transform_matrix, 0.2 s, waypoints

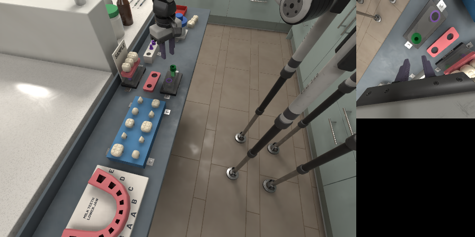R 642 130 958, 0 0 -100, 45 89 0, 32. Base. Camera 378 669 1403, 21 -50 -84, -93 -37 -1
matrix: -0.891 0.455 -0.001 0.642 0.454 0.891 0.004 0.130 0.003 0.003 -1.000 0.958; gripper: 0.032
base: 0.000 0.000 0.000

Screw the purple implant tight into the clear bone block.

matrix: -1.000 -0.026 0.006 0.672 -0.026 1.000 0.004 0.103 -0.006 0.004 -1.000 0.958
